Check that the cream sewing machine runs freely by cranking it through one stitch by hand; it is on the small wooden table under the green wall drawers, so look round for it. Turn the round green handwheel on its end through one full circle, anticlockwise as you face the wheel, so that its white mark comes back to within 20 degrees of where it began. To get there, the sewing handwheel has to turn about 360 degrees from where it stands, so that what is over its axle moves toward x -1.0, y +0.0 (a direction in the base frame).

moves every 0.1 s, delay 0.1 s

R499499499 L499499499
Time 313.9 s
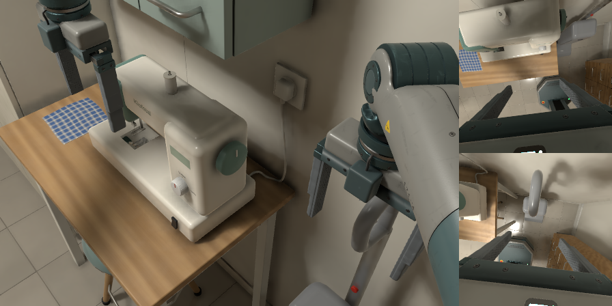C545 R541627330500600500568500427128e535570246 L441615390500600500568500427128e360561413

R495502506502505502500
R488507518505513504500
R479513534509524509500
R471519549512534513500
R465522558514540517500
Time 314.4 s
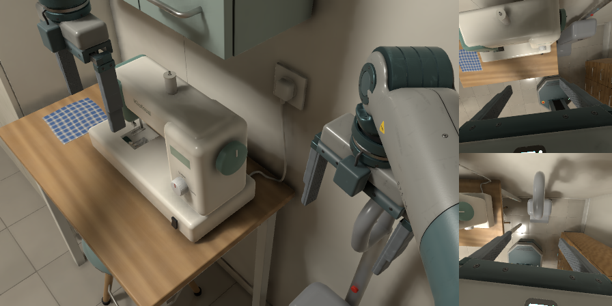C545 R538630337495600506555508417128e535572247 L441615390500600500568500427128e360561413

R462524562514543520500
R461523563512543523500
R460523564511542526500
R461522564510541528500
R462522563508541530500e490536523
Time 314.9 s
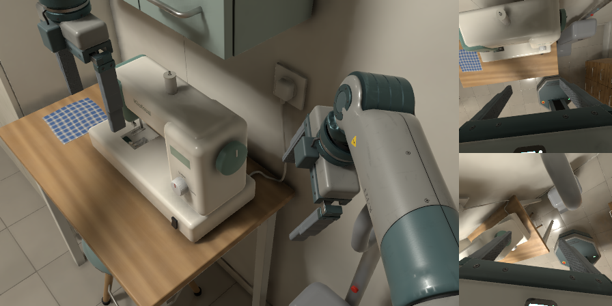C545 R523639362477592530495530405128e533584256 L441615390500600500568500427128e360561413

R464521560506539532500
R465519557505538534500
R469518551504533532500
R473516544503526527500
R477515536502517519500
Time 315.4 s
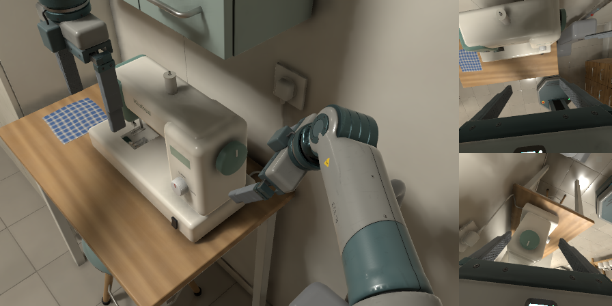C545 R509648385461576552438520424128e529598264 L441615390500600500568500427128e360561413

R481515529
R483515524
R486516520501502501500
R488515515
R491512511
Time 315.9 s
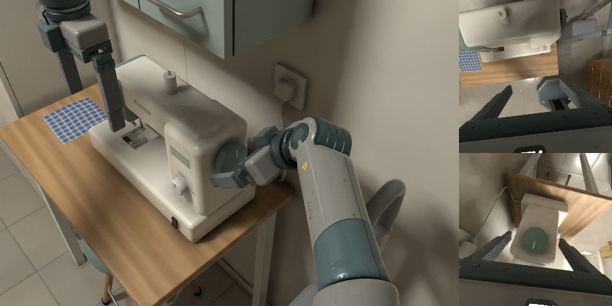C545 R502655397458570557428512432128e524606272 L441615390500600500568500427128e360561413

R494507506
R496503503
hold
hold
hold
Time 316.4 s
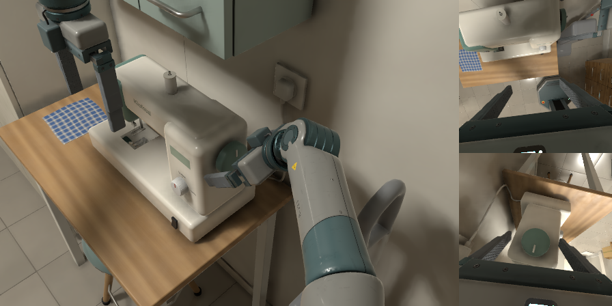C545 R500657399458570558427513432128e521608275 L441615390500600500568500427128e360561413

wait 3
R499498497
hold
R500498497
hold
R500498498
hold
R499498498500500500460
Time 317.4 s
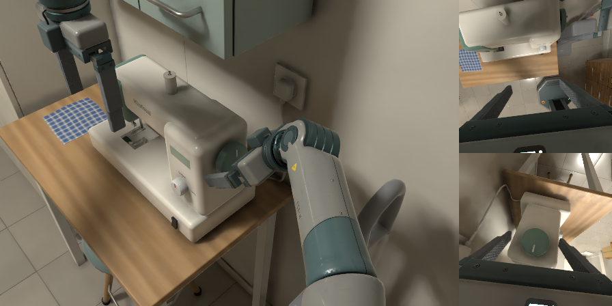C545 R500657399459570558427513432128e522608274 L441615390500600500568500427128e360561413

R499500499500500500460
R498502500500500500460
R498503500500500500460
R499502500500500500490
R500503501505500495490
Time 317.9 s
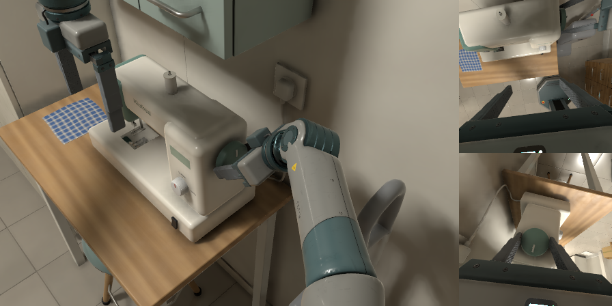C545 R500657399458570558427513432074e522608275 L441615390500600500568500427128e360561413

R501502501512501486490
R501502502519501478500
R502502502523501474500
R502502502524500474500 L501500500
R501502502524500475500
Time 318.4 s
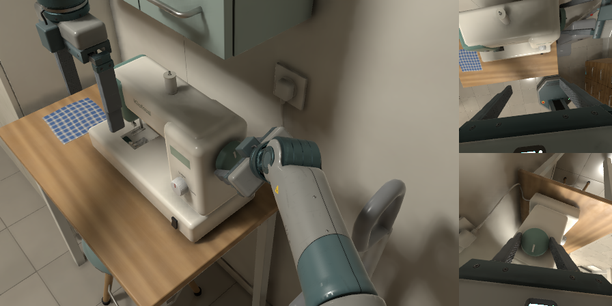C545 R500657399472566570432538437074e525609268 L440615389500600500568500427128e360561413

R500501502524500475500e499536477
R500501502524500475500e490556477
R500500503525500474500 L500500500
R500499503525500474500e471578479
R500499503525500473500e460584480
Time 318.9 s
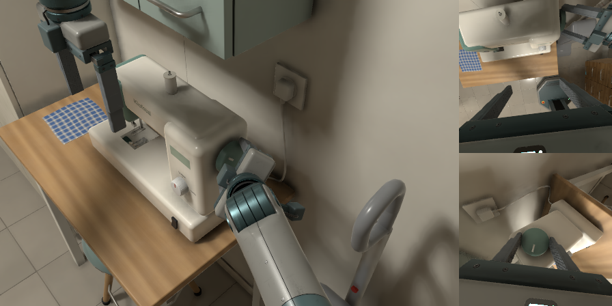C545 R500657400492545589454577457074e525624257 L441615389500600500568500427128e360561413

R500498503526500473500e447589482
R500498503526500473500e434590486
R500498502526501473500
R500498502526502473500
R500498502526502473500
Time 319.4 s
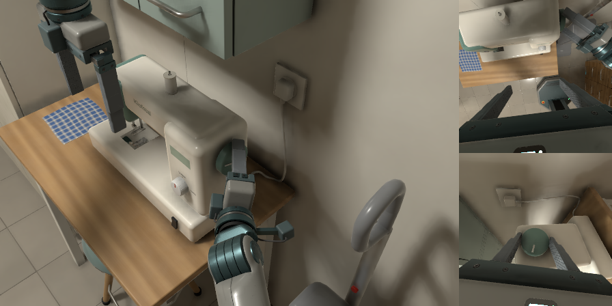C545 R501656400501512599489599488074e506657249 L441615389500600500568500427128e360561413

R500497502526501474500
R499497502526501474500
R499497502526501474500e487503520
R498497502526501474500e496493528
R498497501523501478500
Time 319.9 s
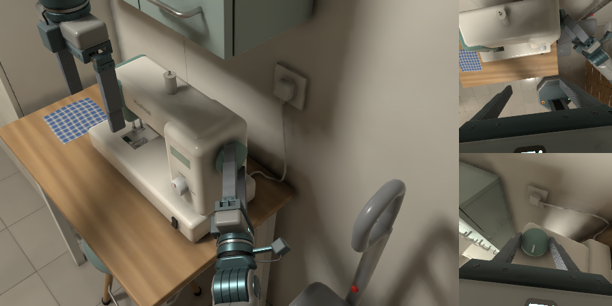C545 R501655400500476597527593523074e491669250 L441615389500600500568500427128e360561413

R498498501515500486500
hold
hold
hold
hold
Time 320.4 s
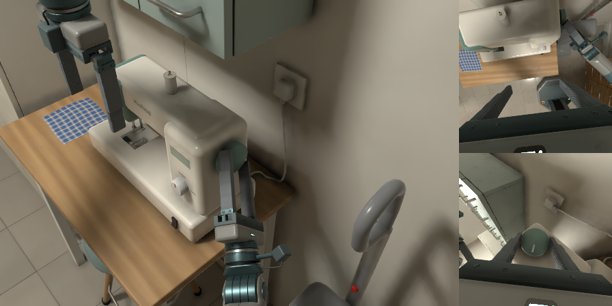C545 R501655400494458590545580541073e491667256 L441615390500600500568500427128e360561413

hold
hold
R499499502501499500527
hold
hold
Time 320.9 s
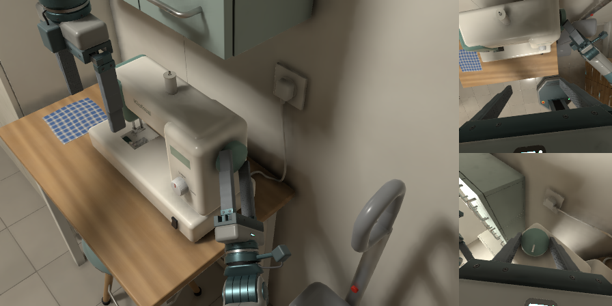C545 R501655400493457590545580541075e491667256 L441615389500600500568500427128e360561413

R499498499500500501500
R500498498496500505500e505498495
R503499497487501514500e512498483
R503500497478500524500 L500498498
R502502497472500530500
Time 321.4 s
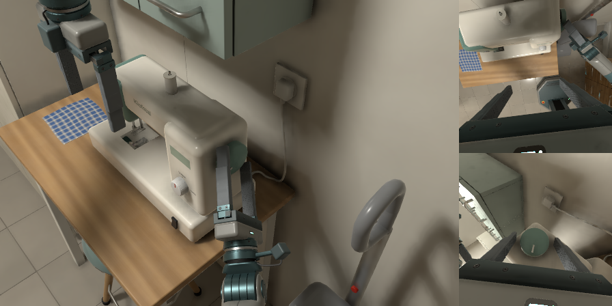C545 R501655401496461592541583538100e492666255 L441615390500600500568500427128e360561413

R499503496469499533500
R498503496469499534500
R498503496468499534500
R499503496468499534500
R500504496468500534500
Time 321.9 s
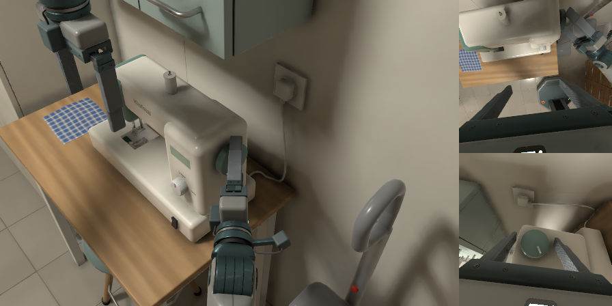C545 R502656400504506600494600495100e487671252 L441615390500600500568500427128e360561413

R500503496468500534500
R499503496468500534500
R497502497467500534500
R497502497467500534500
R495501498467500534500
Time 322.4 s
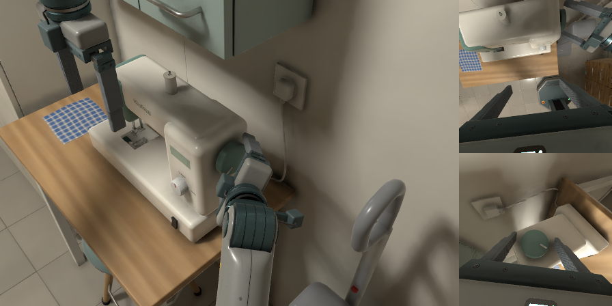C545 R502658400490547588451574455100e493660266 L441615390500600500568500427128e360561413

R495500498467500534500
R495499497468500534500
R495498497472500530500
R496497497481500520500
hold
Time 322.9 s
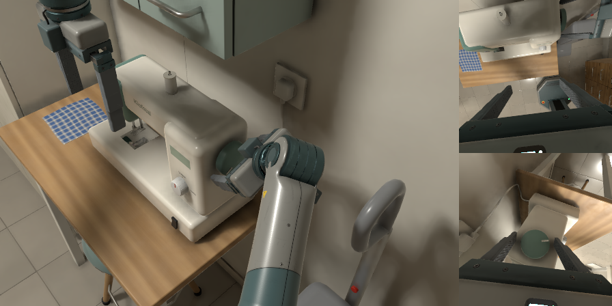C545 R500659400465568564429525434100e498643281 L441615390500600500568500427128e360561413

R498498497496500504500
R499498498
hold
hold
hold
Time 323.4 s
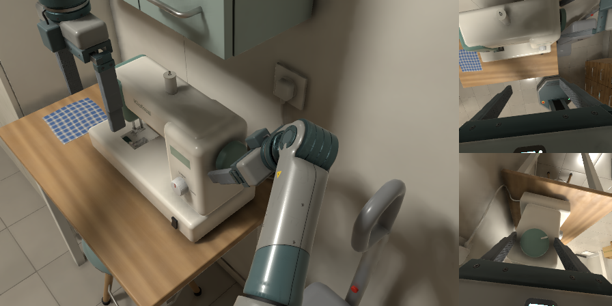C545 R499658399458570558427512433100e499638285 L441615390500600500568500427128e360561413

hold
R500499498500500500460
R500499498500500500460
R500499498500500500460
R500499498500500500490
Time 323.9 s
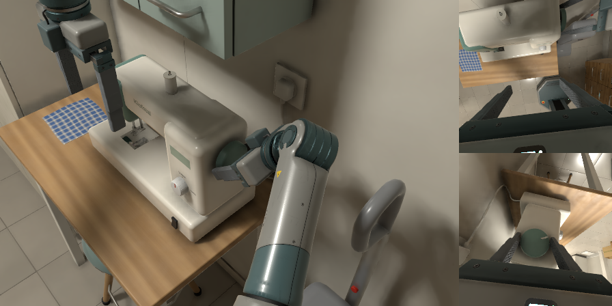C545 R499658399458570558427512433075e499638285 L441615390500600500568500427128e360561413

R500499498502500498490
R501499499508500491490e496515491
R501499500516500483500
R502499500522500477500
R502498500524500474500 L500499498
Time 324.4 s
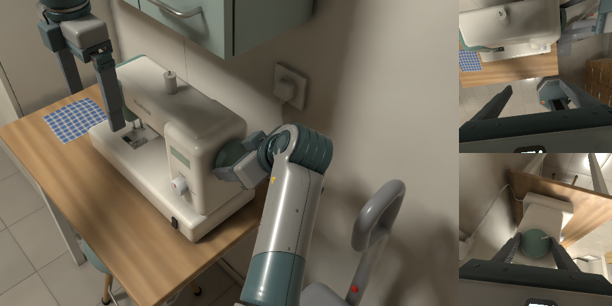C545 R500658400466568565429527435075e498646279 L441615390500600500568500427128e360561413

R502498500525500473500e488540466
R502498500525500473500
R501498500526500473500
R501497500526500473500
R501497499526500472500
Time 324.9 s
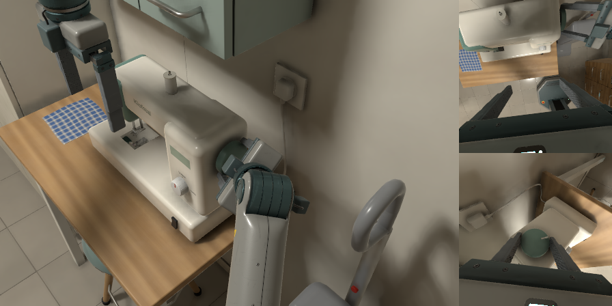C545 R500657400486553584446567449075e494658268 L441615390500600500568500427128e360561413

R501497499526500473500
R500497499526501473500
R500497499525501473500
R500497499525501473500
R499497499525500473500
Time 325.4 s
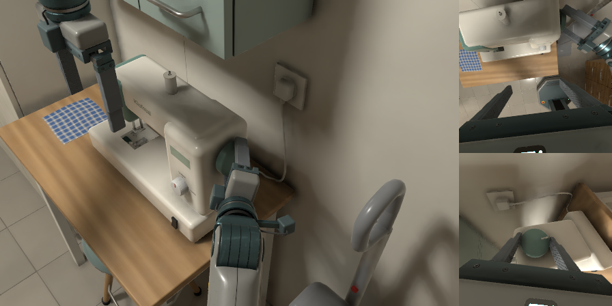C545 R501656401501522598478595479075e488669255 L441615390500600500568500427128e360561413

R499497498526500473500
R498497498526500473500
R499497498525500473500e526481500
R499498498525500473500
R498498498525500474500e523474522
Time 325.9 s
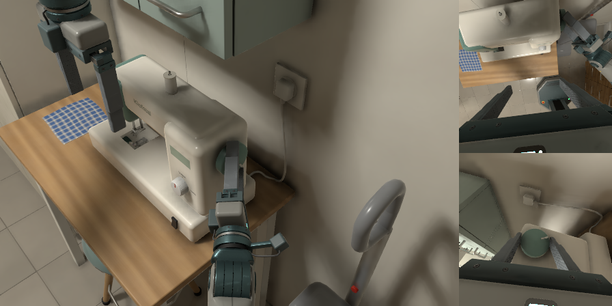C545 R501655401503484599516598515075e492669249 L441615390500600500568500427128e360561413

R498498498523500475500
R498499498517499482500e511479527
hold
R498500499503499496500
hold
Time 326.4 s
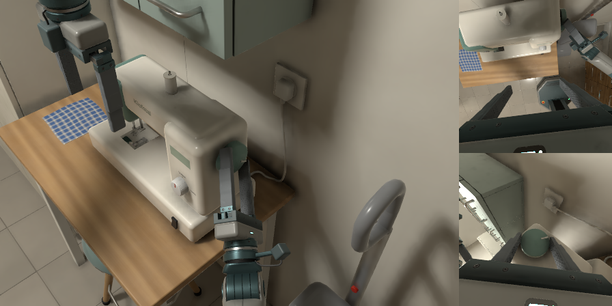C545 R501654400494457590544580541075e498661257 L441615390500600500568500427128e360561413

hold
hold
R499501498
R499501498500499500525
hold
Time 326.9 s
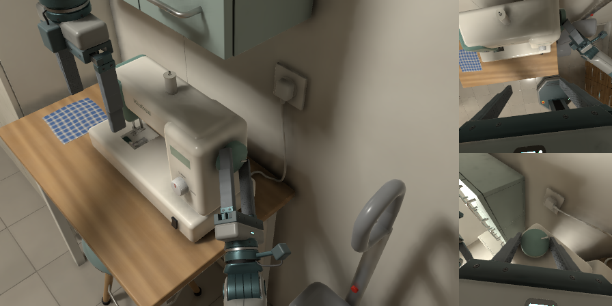C545 R501654400494457590544580541075e498661257 L441615390500600500568500427128e360561413

R499500498
hold
R500498499498500501500
R502499499490500510500
R503500499481501520500
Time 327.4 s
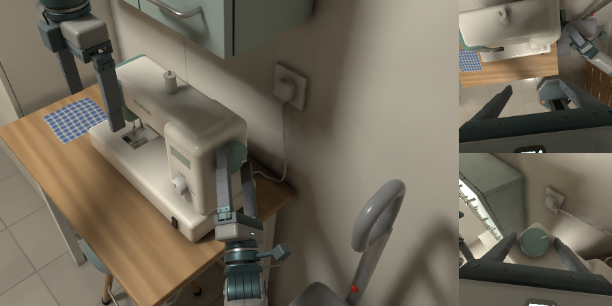C545 R501655400493457590544580541100e498660257 L441615390500600500568500427128e360561413

R502501497476501527500
R499501496475500528500
R498501496475498528500
R498501496475498527500e456528506
R500503496474499528500e463518517
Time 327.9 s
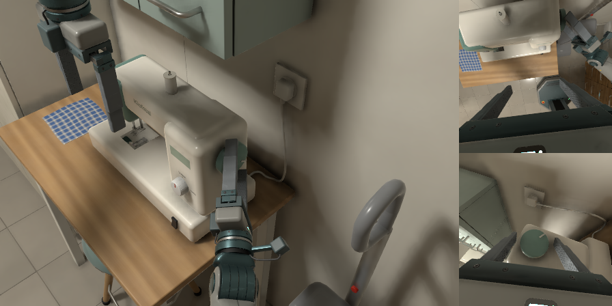C545 R502655400504485599515598514100e492669249 L441615390500600500568500427128e360561413

R502504496472500530500
R503504496469501532500e494492531
R501503496468501534500e509479536
R500503496467501534500
R498503497467501534500
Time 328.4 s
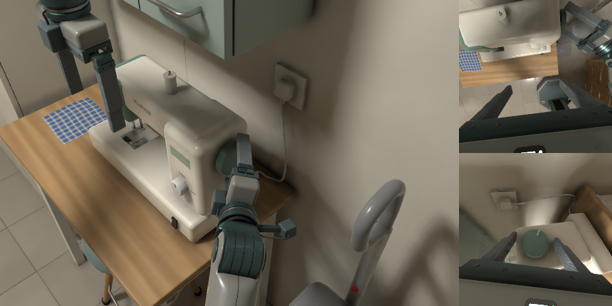C545 R502657400500525597473593476100e483671258 L441615390500600500568500427128e360561413

R497502497467500534500
R496501498468500534500
R496501497468500534500e519449549
R495500497468500534500e516445550
R494498497469499532500e512443549
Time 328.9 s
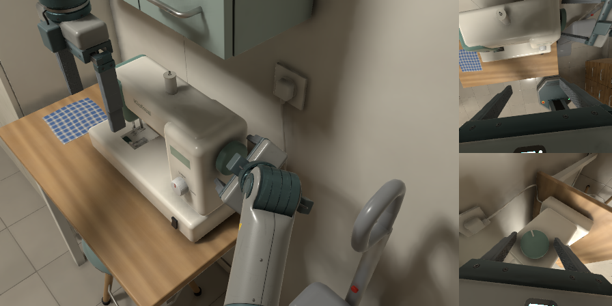C545 R501658400479560577437552442100e492655275 L441615390500600500568500427128e360561413

R495497497478499523500
R496497497487500513500
hold
hold
hold
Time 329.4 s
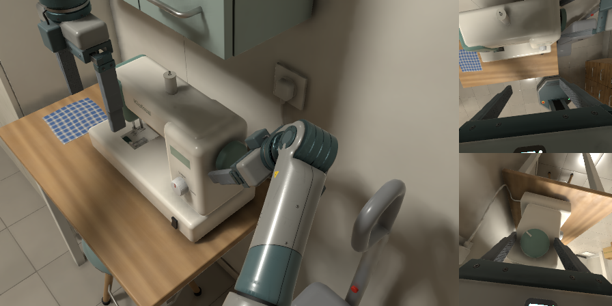C545 R499658399459570558427513433100e495641287 L441615390500600500568500427128e360561413

hold
hold
R500499499500500500460
R500499499500500500460
R500499499500500500460
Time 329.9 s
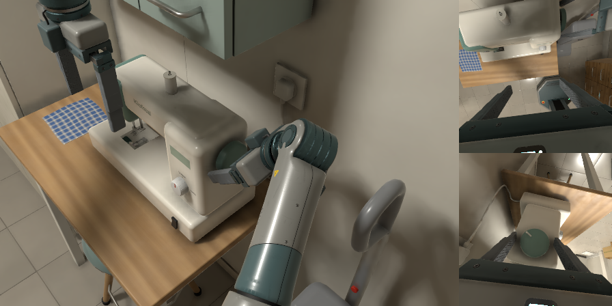C545 R499658399459570558427512433095e495641287 L441615390500600500568500427128e360561413

R500499498501500500490
R500499498501500499490
R501499499507500493490
R501499499514500485500
R502498500521500478500
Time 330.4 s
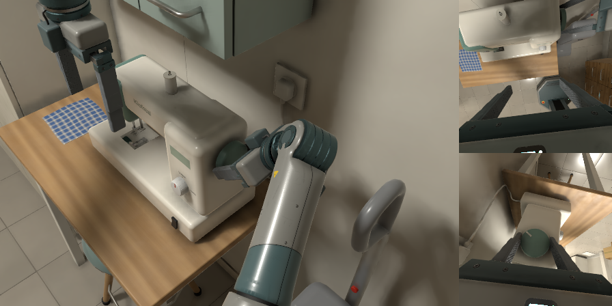C545 R499658399460570559427515433074e495641287 L441615390500600500568500427128e360561413

R502498500524500474500e489540468
R502498500525500473500
R502498500525500473500
R501497500525500473500e482538466
R501497499526500473500
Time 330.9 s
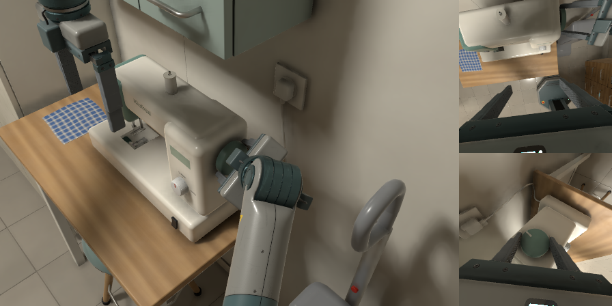C545 R500658400482558579440557444074e491657274 L441615390500600500568500427128e360561413

R501497499526500472500
R501497499526500472500
R500497498525500473500
R500497498525500473500
R500497498525500473500
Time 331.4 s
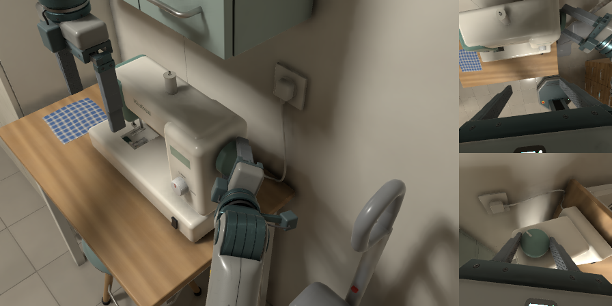C545 R501657401499530595469591471074e484670260 L441615390500600500568500427128e360561413

R499497498525500473500
R499497498525500473500
R499497498525500473500
R499497498525500473500
R499497498525500473500
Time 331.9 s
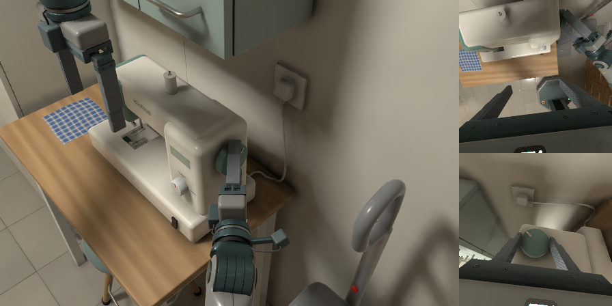C545 R501655401504494600507600506074e488671250 L441615389500600500568500427128e360561413

R499498498525500473500
R498498498524500474500e517474530
R498499498518499480500
hold
R498500499504499495500 L500499498
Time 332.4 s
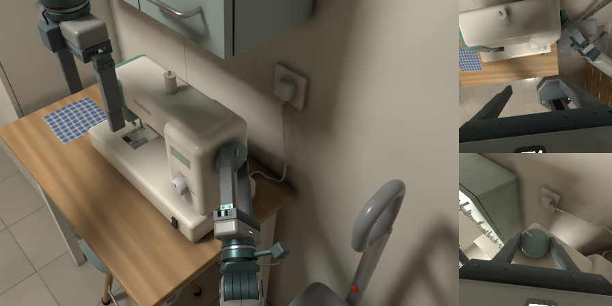C545 R501654400495460592541583538074e498661256 L441615390500600500568500427128e360561413

hold
hold
R499500498
R499500498500500500540
R499500498500500500540
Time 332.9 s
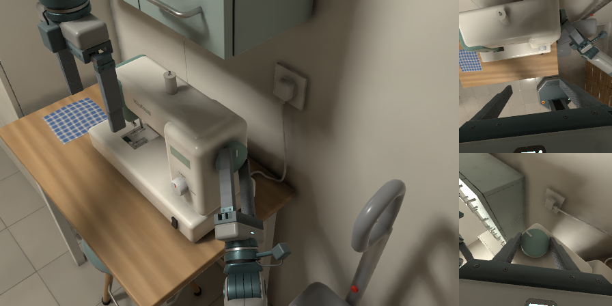C545 R501654400494457590544580541074e498660258 L441615390500600500568500427128e360561413

R499500498500500500540
R500499499500500500524
R500499499
hold
R500498494
R501498483
